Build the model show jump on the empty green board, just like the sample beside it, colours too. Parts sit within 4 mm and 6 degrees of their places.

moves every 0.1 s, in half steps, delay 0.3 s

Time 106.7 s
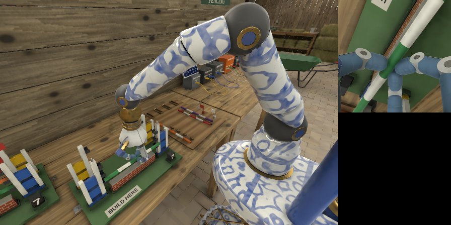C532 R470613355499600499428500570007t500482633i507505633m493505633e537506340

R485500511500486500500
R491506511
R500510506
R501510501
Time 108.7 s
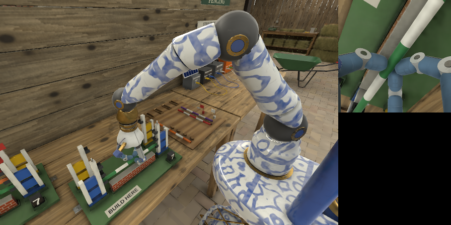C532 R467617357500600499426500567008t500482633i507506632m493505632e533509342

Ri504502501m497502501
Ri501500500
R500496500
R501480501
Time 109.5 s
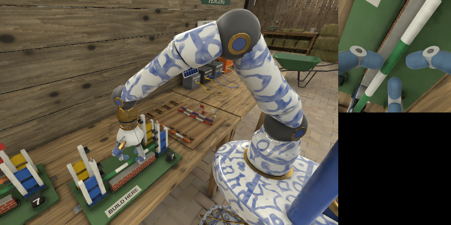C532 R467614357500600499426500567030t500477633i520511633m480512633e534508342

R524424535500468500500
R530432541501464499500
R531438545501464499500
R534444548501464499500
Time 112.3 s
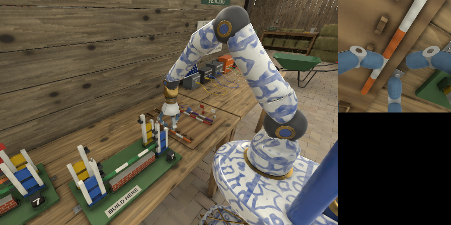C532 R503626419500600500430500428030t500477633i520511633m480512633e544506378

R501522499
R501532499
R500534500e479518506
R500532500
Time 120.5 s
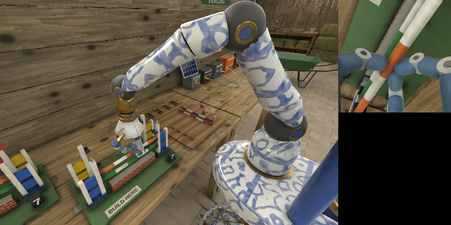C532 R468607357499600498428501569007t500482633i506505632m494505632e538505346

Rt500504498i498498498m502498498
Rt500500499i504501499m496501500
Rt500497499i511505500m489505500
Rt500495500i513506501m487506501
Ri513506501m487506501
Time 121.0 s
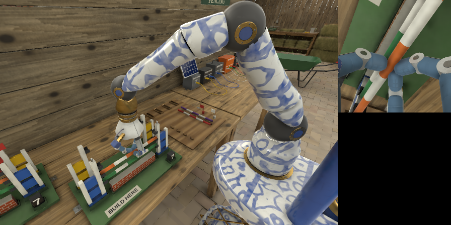C532 R467608357499600498428500569007t500482633i506505632m494505632e538505346

Ri506503501m494503501
hold
hold
R500488500
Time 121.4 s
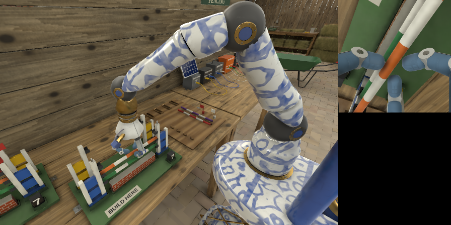C532 R467608357499600498428500569026t500477633i518510633m482510632e538505346

R500468500
R504450510500498500500
R512436527500494500500
R521426546500488500500
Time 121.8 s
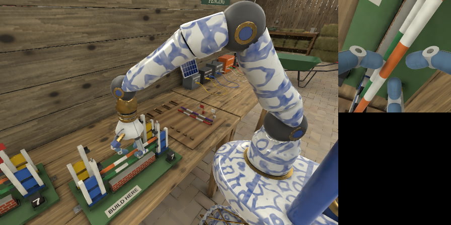C532 R467607357499600498428500569031t500476633i520511633m480511633e538505346

R535422558501476499500
R547430565501468499500
R561444572501464499500
R569460575501462499500
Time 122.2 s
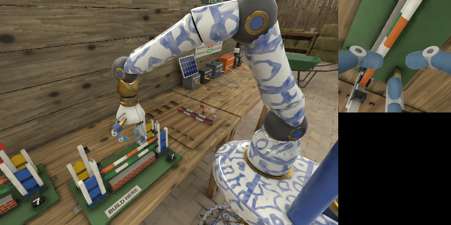C532 R470594362499600498424500565031t500476633i520511633m480511633e544500349

R575474575501462499500
R578490575501462499500
R581504575501462499500
R579514574501462499500
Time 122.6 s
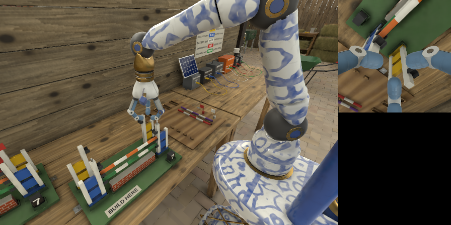C532 R483581377499600499410500543030t500476633i520511633m480511633e557494354

R579522574501462499500
R577530574501462499500
R572538575503462500500
R568542573501462499500
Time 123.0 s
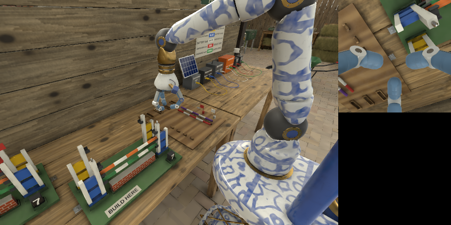C532 R500581393499600499401499515030t500476633i520511633m480511633e568490358

R565546576503462497500
R561550577503460497500e478510523
R557552578501460499500
R549554580503462500500
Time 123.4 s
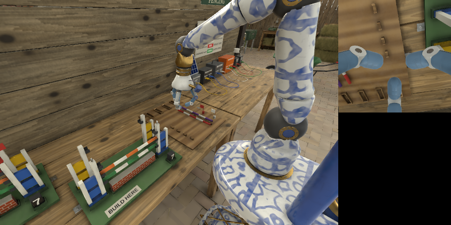C532 R515588407499600499400499490030t500476633i520511633m480511633e571490361

R544558582503462500500
R537558583503462500500
R531560586503462500500
R524562587503464500500
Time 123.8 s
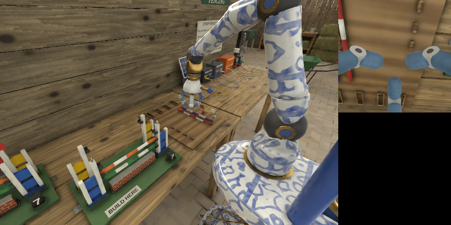C532 R528599423500600499408499461030t500476633i520511633m480511633e566493369

R514564585501472499500
R506562568503482500500
R501552543501490501500
R498534518
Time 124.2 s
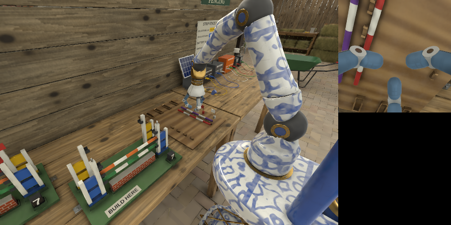C532 R537612442500600499422500437030t500476633i520511633m480511633e559500385

R496514507
hold
hold
hold
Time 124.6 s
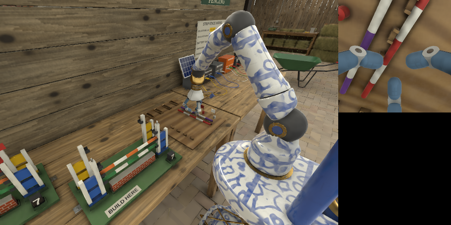C532 R539625454500600499431500428030t500476633i520511633m480511633e556509396

R496516496
R493530496500498500500
R494536497
R497536497
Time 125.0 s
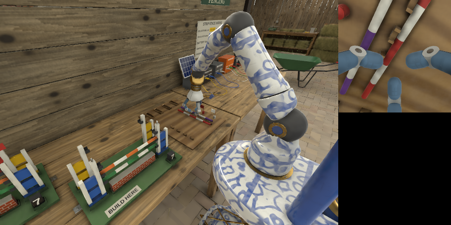C532 R538625454500600500431500428030t500476633i520511633m480511633e556509396

R496524496
R493510493
R492506491e488502492
R492508491
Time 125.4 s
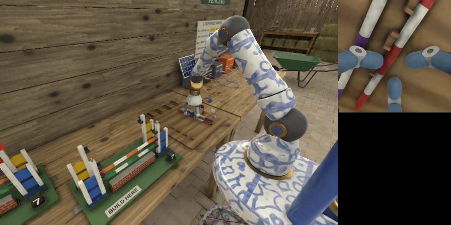C532 R537633454500600499431500427030t500476633i520511633m480511633e554512399

R492508491
R493504493
hold
hold
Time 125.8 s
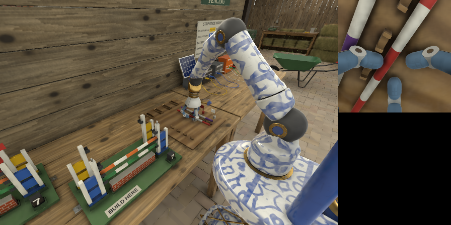C532 R536635452500600500431500428030t500476633i520511633m480511633e552513399

hold
hold
hold
hold
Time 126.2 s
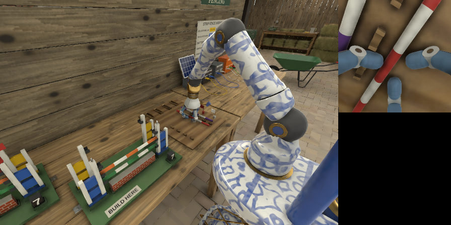C532 R535635451500600500431500427030t500476633i520511633m480511633e551513398

Rt500506500i496498500m504498500
Ri495498500
Rt500506500i495497500m505498500
Rt500504500i495497500m505497500
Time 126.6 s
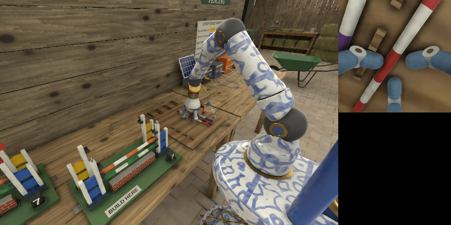C532 R535635451500600500431500427030t500476633i520511633m480511633e551513398

Rt500504500i495497500m504497500
Rt500499500i495497500m504497500
Rt500498499i495497499m505497499
Ri495496499m505497499
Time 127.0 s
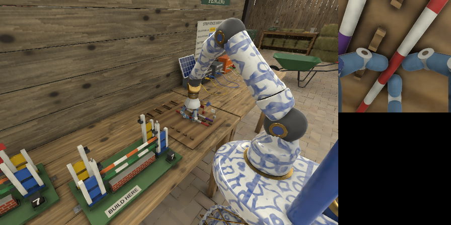C532 R535635451500600500431500427019t500483633i515509633m485509633e551513398

Ri495496499m505497499
Ri495497500m504497500
Ri495497500m504497500
Rm504497500
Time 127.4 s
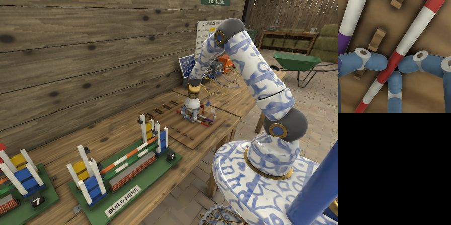C532 R535635451500600500431500427013t500481633i511507633m489507633e551513398

Rt500503499i498498498m501499499
Rt500505498i496497496m504498497
Ri495496495m504497496
hold
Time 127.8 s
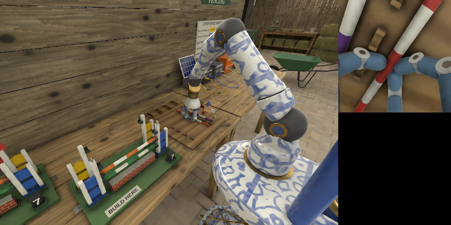C532 R535635451500600500431500427008t500480633i506505634m493505634e551513398

hold
R501484499
R500464497
R493448493
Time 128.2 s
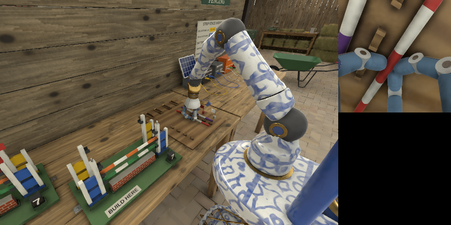C532 R535635451500600500431500427007t500481633i506504633m493504633e551513398

R485440487500504500500
R470432471500514500500
R461426455500522500500
R457428445500530500500
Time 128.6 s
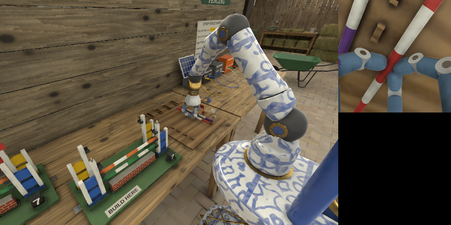C532 R534629450500600500431500427007t500481633i506504633m493504632e553510395

R456434438499534499500
R459440435499536499500
R459442432500536500500
R460444428500536500500
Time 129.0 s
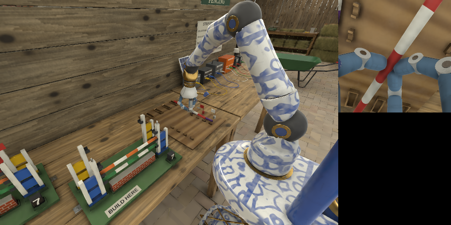C532 R526613442500600501421500439007t500481633i506504633m493504632e554502383

R462448426499536499500
R460452425497536500500
R460454422499538501500
R462456421500538500500
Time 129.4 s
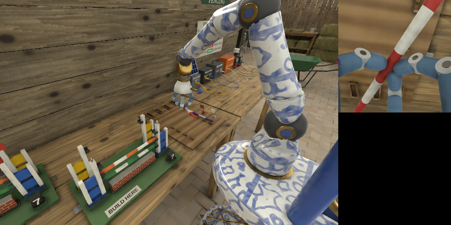C532 R517600427500600501407501463007t500481633i506504633m493504632e558496370

R460458419497536500500
R459462418497536500500
R459466418500536500500
R456470418500538500500e500498470
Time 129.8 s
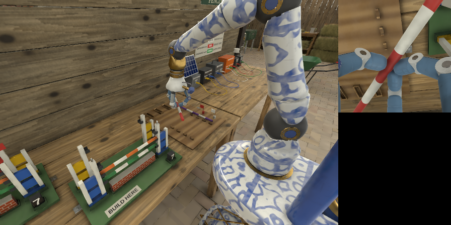C532 R508590410501600501400501490007t500481633i506504633m493504632e563492361

R453474418499538501500
R452478416497536500500
R451482418499536501500
R445488417499536501500
